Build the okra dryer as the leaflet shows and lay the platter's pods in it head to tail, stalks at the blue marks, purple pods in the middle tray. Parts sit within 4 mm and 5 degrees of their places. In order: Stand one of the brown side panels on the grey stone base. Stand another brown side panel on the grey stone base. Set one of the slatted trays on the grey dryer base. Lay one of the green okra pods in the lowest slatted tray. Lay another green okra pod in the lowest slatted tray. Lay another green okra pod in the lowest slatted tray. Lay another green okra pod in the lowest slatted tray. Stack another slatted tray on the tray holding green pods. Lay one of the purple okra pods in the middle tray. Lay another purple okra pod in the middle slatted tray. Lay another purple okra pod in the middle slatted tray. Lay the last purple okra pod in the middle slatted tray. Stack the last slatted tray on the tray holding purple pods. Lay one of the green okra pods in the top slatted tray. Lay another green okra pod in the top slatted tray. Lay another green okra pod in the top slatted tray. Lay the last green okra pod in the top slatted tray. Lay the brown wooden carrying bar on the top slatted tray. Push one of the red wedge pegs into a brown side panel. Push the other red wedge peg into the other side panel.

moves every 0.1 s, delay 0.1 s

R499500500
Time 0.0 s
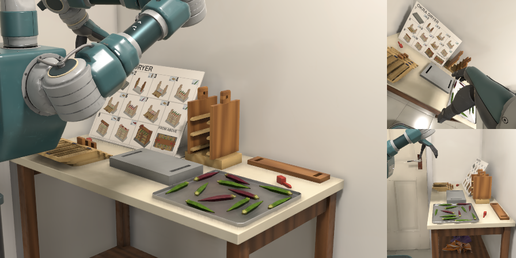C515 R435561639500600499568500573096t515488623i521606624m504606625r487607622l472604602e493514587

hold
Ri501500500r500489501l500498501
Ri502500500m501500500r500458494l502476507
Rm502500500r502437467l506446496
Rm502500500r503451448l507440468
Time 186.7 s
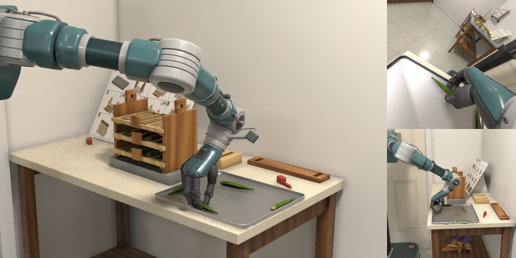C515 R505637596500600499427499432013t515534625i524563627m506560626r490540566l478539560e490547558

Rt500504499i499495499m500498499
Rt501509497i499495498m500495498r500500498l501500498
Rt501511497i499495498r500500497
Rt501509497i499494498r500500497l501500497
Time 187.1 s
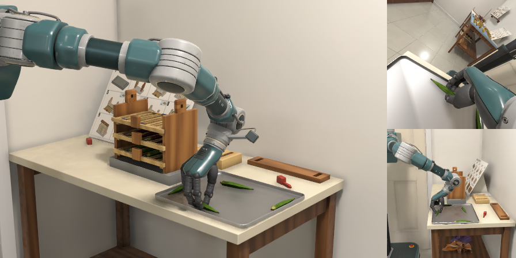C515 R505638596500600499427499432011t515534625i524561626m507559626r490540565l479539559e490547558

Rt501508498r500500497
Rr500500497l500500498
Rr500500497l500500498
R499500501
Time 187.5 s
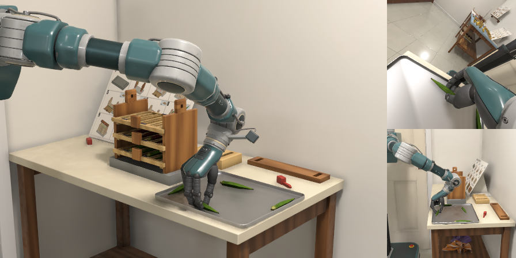C515 R505638596500600499427499432011t515534624i524561626m507559626r490540561l479539556e490547558

R498486503502502500500r500501498l500501498
R495468507503506500500
R487450515506514500500
R480442524509521500500i499496499r499501499l500501499
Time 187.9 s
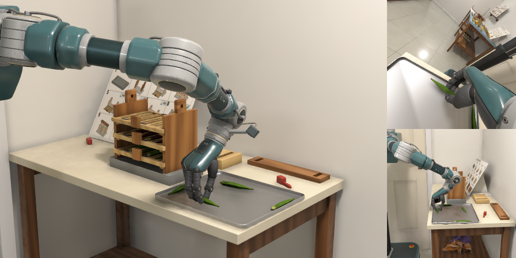C515 R504629599500600502423501436010t515534625i524560626m507559626r490541559l479540553e489543552

R475442531512527500500e494483475
R473445536513530499500e492485474
R471447539513531498500e492488476
R469450542512531497500e493491483
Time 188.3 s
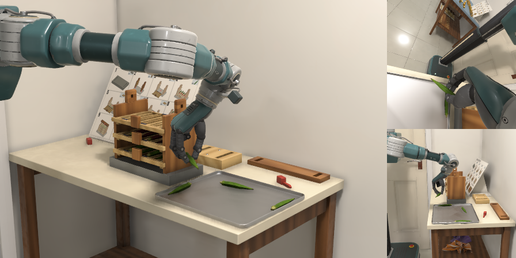C515 R494606613506598518405511472010t515534625i524560626m507559626r490542558l478541553e486536542

R467454546510531496500e496491492
R467460550508530496500e501490503
R468469557506530497500
R472479563505530497500
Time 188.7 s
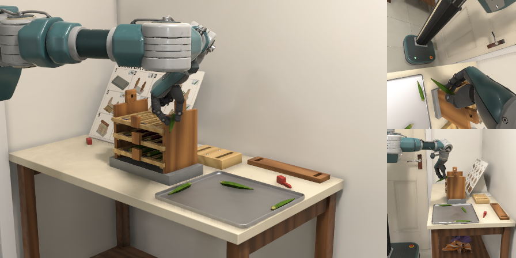C515 R482588632522595524403518516010t515534625i524560626m507559625r490542558l478541553e486532544

R480493567505530497500
R489505565504530497500
R503515549503528498500
R515519531502524498500e503499524
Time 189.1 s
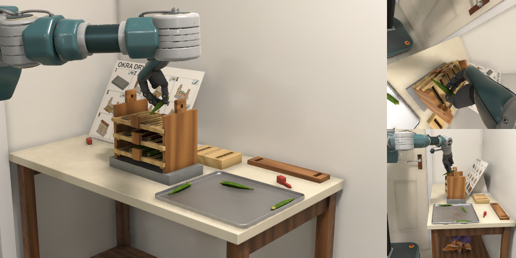C515 R477586659534593516419521556010t515534625i524560626m507559625r490542558l478541553e491530562

R518524514502517499500
R514525506501510499500
R506517501
R501507500
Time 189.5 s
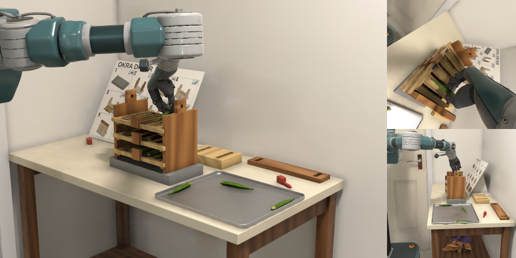C515 R484596664538592508434521572010t515534625i524560626m507559625r490542558l478541553e491532565

hold
R498500500
Rt502509497r500501499
R498503502500496499500
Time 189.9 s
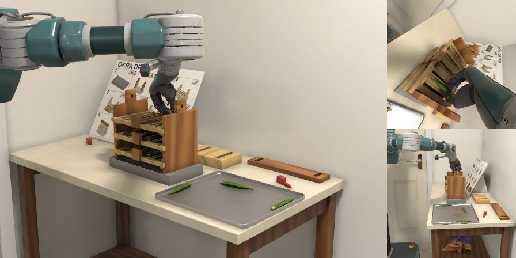C515 R484597664538592509434521572010t515534625i524560626m507559625r490542558l478541553e491532565

R497505503499493499500
R496505503499495499500
R497504502
hold
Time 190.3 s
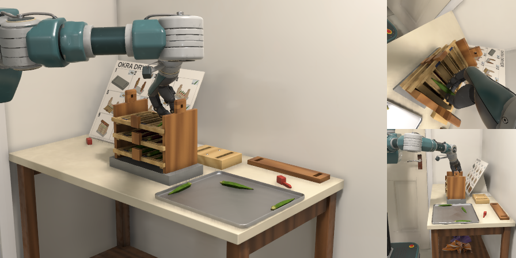C515 R483598665539592510429522567010t515534624i524560626m507559626r490543557l478541552e491533567

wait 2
R499499500t501505499i500499500m500498499
Rt500501500i500501500m500499500
Rt500499500m500501500
Rt500499500i500502500m500502500
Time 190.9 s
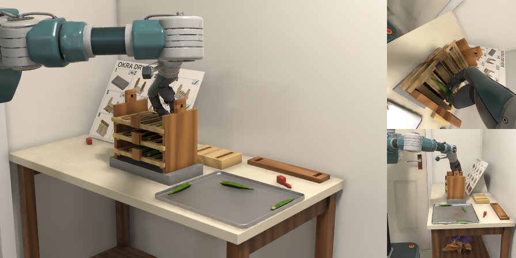C515 R483598665539592510429522567012t515532625i524560626m507559626r490543557l478541552e492533567

R498499500t500498500i500502500m500503500
Rt500497500i500503500m500503500
Ri500505500m500504500r500500502l500499502
Ri500503500l500499504
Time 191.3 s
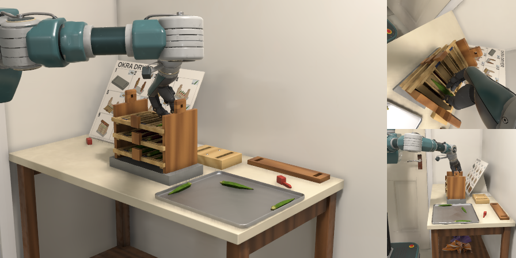C515 R483598665539592510429522567018t515530625i524562626m507562626r490543557l478541553e492533567

Rr500497504
Rr500498504l500500503
R499497500m499500500r500500502
R498484502500501500500r500500502l501500502
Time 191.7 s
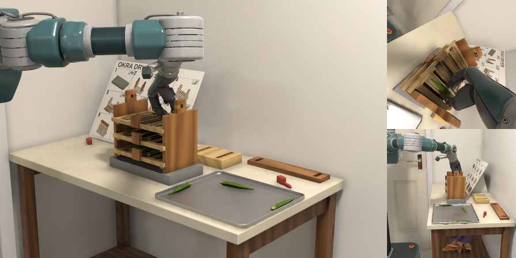C515 R483598665539592510429522567021t515529625i524565626m507565626r490540562l478540557e492533567

R499471506499504501500r500500502
R502465514499512504500r500499503
R508467520499520507500r500500502l500499501
R523473513500526509500r500500502e499487509
